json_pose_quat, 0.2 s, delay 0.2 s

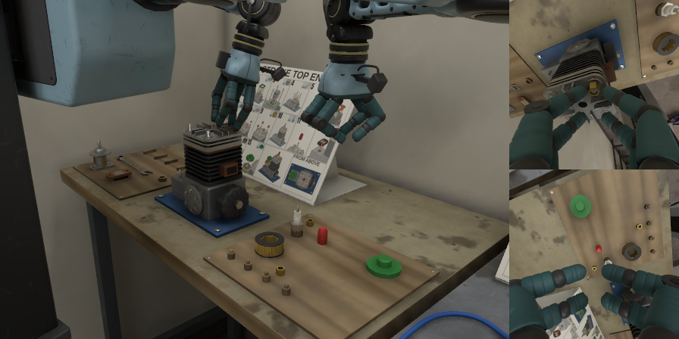R 382 -235 195, 0 1 -100, -87 50 0, 14, tips 19 -15 109, 19 15 109, -19 15 109, -19 -15 109. L 381 16 199, -26 17 -95, -55 -84 0, 19, tips 19 18 131, 19 -17 131, -19 -18 131, -19 17 131. Base. Camera -278 -561 412, 74 57 -34, 61 -79 0
{"right": {"position": [0.382, -0.235, 0.195], "rotation": [0.004, -0.499, 0.866, 0.002], "gripper": 0.014, "thumb": [0.019, -0.015, 0.109], "index": [0.019, 0.015, 0.109], "middle": [-0.019, 0.015, 0.109], "ring": [-0.019, -0.015, 0.109]}, "left": {"position": [0.381, 0.016, 0.199], "rotation": [0.045, -0.947, 0.282, 0.149], "gripper": 0.019, "thumb": [0.019, 0.018, 0.131], "index": [0.019, -0.017, 0.131], "middle": [-0.019, -0.018, 0.131], "ring": [-0.019, 0.017, 0.131]}, "base": [0.000, 0.000, 0.000]}

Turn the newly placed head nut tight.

{"left": {"position": [0.380, 0.000, 0.200], "rotation": [-0.034, -0.962, -0.226, 0.151], "thumb": [0.019, 0.017, 0.131], "middle": [-0.019, -0.017, 0.131]}}
